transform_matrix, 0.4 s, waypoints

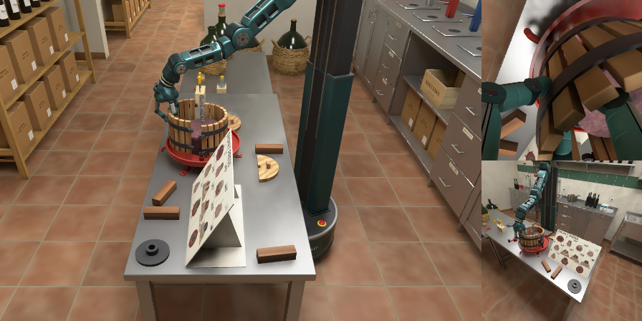R 638 -17 187, -11 5 -99, -92 38 12, 5, tips 0 -20 151, 6 3 149, -5 3 149. Base. Camera 980 1426 982, -35 -75 -57, -91 41 2
matrix: -0.384 -0.917 -0.111 0.638 -0.923 0.382 0.046 -0.017 0.000 0.120 -0.993 0.187; gripper: 0.005; thumb: 0.000 -0.020 0.151; index: 0.006 0.003 0.149; middle: -0.005 0.003 0.149
base: 0.000 0.000 0.000

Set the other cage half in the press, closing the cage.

matrix: -0.384 -0.917 -0.110 0.628 -0.923 0.382 0.046 -0.013 0.000 0.120 -0.993 0.168; gripper: 0.015; thumb: 0.000 0.003 0.138; index: -0.019 -0.011 0.129; middle: 0.019 -0.011 0.128
